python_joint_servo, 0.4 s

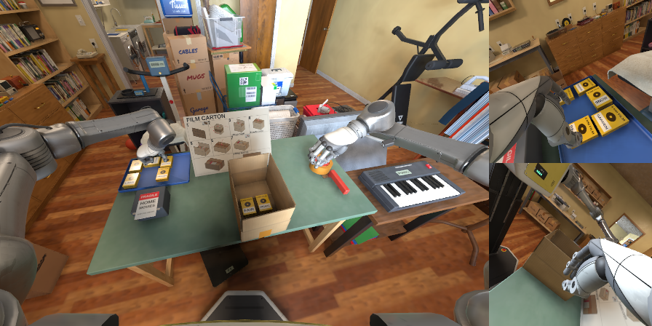R joints 53 71 -62 82 -38 77 79, 555 -274 1032, -3 30 -95, -30 91 30, 10, tips 16 37 134, 25 63 135, 6 64 135, -11 64 131. L joints 68 58 -77 76 -127 92 -40, 690 421 915, 25 4 -97, 15 -99 0, 42, tips 12 -11 134, 17 -91 135, 7 -47 80, -11 -43 72. Torso joints 767. Base. Head 0 46. Camera 137 0 1466, 69 0 -72, 0 -100 0
right.servo_j([0.931, 1.240, -1.085, 1.437, -0.669, 1.342, 1.383])
right.gripper.move(0.010)
right.move_thumb(0.016, 0.037, 0.134)
right.move_index(0.025, 0.063, 0.135)
right.move_middle(0.006, 0.064, 0.135)
right.move_ring(-0.011, 0.064, 0.131)
left.servo_j([1.195, 1.011, -1.346, 1.326, -2.220, 1.598, -0.701])
left.gripper.move(0.042)
left.move_thumb(0.012, -0.011, 0.134)
left.move_index(0.017, -0.091, 0.135)
left.move_middle(0.007, -0.047, 0.080)
left.move_ring(-0.011, -0.043, 0.072)
torso.move(0.767)
base.move(0.000, 0.000, 0.000)
head.move(-0.001, 0.798)

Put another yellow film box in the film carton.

right.servo_j([0.931, 1.240, -1.085, 1.436, -0.669, 1.342, 1.383])
right.move_middle(0.006, 0.064, 0.136)
right.move_ring(-0.011, 0.065, 0.132)
left.servo_j([1.175, 0.988, -1.351, 1.296, -2.229, 1.585, -0.683])
left.move_thumb(0.012, -0.010, 0.134)
left.move_middle(0.007, -0.047, 0.081)
left.move_ring(-0.011, -0.044, 0.072)
